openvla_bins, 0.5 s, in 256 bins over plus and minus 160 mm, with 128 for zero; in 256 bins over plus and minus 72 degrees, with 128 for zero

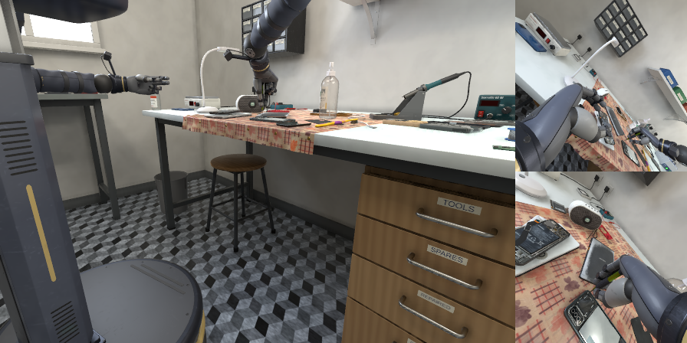R 18 -256 972, 4 90 44, 30 -43 85, 4, tips 15 37 124, 25 56 125, 7 55 125, -10 43 55, -22 42 50. L -382 -367 1049, 97 7 -23, -24 28 -93, 35, tips 15 -22 124, 24 -72 125, 6 -72 125, -10 -40 66, -22 -39 59. Base. Camera 856, 0 -96 -29

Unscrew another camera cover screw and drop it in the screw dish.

128 127 128 128 128 128 0 128 129 127 128 127 128 128 128 128 128 128 128 128 128 128 128 128 128 128 128 128 92 128 128 128 128 128 128 128 128 128 128 128 128 128 128 128 128 128 128
